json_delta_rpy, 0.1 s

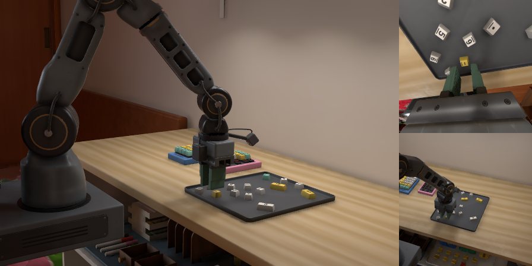R 386 -146 43, 0 0 -100, -2 -100 0, 24. Base. Camera -307 -1103 407, 55 81 -21, 83 -56 2

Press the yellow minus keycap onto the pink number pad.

{"arm": {"position": {"x": 0.4, "y": 0.6, "z": -6.1}}}
